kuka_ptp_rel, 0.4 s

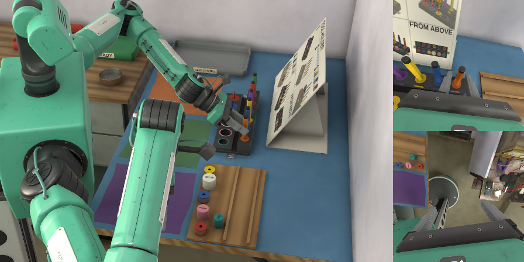R joints 115 77 -69 138 -45 115 -107, 277 -325 334, -8 0 -100, -1 -100 0, 110. L joints 83 61 -103 125 22 -46 74, 603 212 89, 76 -29 -57, -35 -94 1, 31. Torso joints 559. Base. Camera 209 -1170 1158, 14 78 -60, 99 -17 0

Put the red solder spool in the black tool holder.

R: PTP_REL {A1 -0.19, A2 0.19, A3 -0.09, A4 0.24, A5 -0.24, A6 -0.18, A7 -0.12}
L: PTP_REL {A1 0.78, A2 1.01, A3 -0.54, A4 1.48, A5 0.06, A6 -0.40, A7 0.16}
SET_torso({t1 2.0})
